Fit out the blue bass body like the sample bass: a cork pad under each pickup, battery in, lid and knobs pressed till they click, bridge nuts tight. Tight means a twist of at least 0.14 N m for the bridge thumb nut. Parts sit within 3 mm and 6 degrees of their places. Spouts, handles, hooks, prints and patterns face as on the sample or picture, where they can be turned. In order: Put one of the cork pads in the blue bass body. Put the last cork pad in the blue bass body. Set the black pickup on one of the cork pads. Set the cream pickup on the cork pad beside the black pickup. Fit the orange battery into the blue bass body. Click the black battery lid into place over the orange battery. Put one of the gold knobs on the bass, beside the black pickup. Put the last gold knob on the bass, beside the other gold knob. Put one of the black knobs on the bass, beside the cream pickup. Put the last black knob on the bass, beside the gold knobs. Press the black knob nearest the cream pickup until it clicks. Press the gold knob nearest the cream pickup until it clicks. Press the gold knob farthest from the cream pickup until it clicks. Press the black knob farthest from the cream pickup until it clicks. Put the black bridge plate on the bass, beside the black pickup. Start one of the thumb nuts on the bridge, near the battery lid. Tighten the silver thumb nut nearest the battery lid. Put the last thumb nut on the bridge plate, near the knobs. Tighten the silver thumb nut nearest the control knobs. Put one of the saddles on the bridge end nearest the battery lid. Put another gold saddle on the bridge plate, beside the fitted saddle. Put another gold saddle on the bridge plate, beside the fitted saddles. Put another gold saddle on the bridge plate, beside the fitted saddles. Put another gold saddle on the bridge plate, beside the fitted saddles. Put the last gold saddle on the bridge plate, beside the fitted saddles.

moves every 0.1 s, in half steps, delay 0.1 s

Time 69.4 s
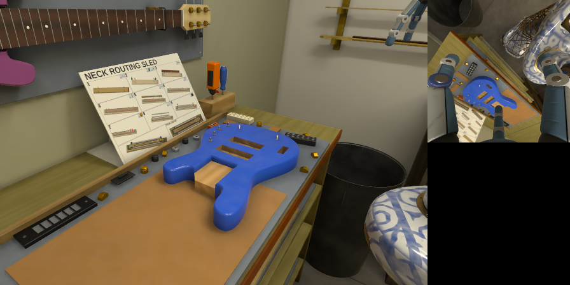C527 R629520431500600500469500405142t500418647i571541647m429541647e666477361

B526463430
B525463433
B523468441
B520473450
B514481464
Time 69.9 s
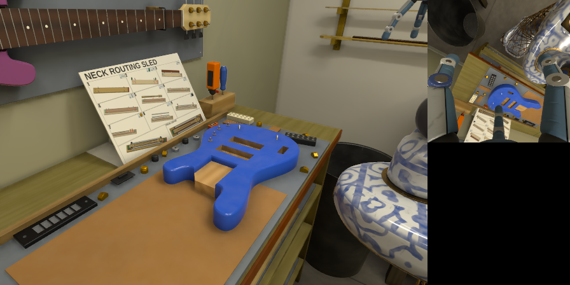C527 R644520455500600500447499415142t500418647i571541647m429541647e662477378

B508489480
hold
hold
hold
hold
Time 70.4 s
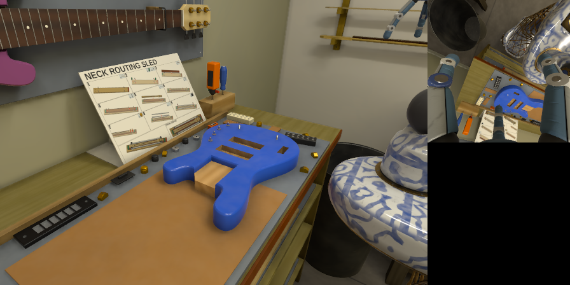C527 R649520460500600500441500419142t500418647i571541647m429541647e661477383

hold
hold
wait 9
R494504502t500502500i498499500m502499500
R489510504500502500500t500508500i493496500m507496500
R481516505500510500500t500512500i490494500m510494500
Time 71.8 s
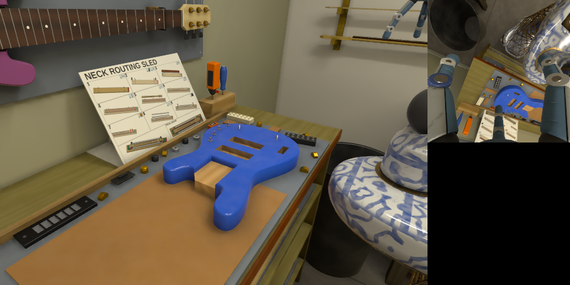C527 R648521461500600500441500419142t500419647i570540647m430540647e661477383

R475522507500520500500t500511500i491495500m509495500
R465530510500536500500t500509500i491495500m509495500
R457536511500550500500t500506500i491495500m509495500
R453540513500562500500t500505500i491495500m509495500
R452542513500568500500t500505500i491495500m509495500
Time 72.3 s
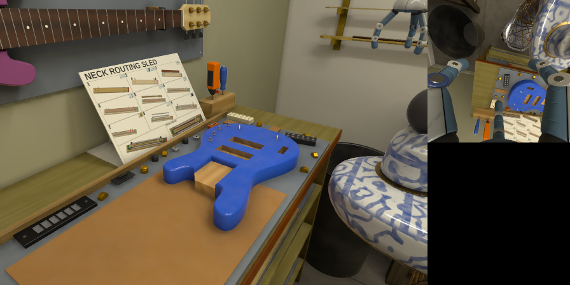C527 R639529463500600499418500442112t500435647i555532647m445532647e654474384

R452542515503572501500t500506500i491495500m509495500
R452542515503578501500t500507500i491494500m509495500
R452542513500584500500t500508500i490494500m510494500
R450542514500588500500t500508500i490494497m510494497
R450542514501590502500t500508500i490494493m510494493
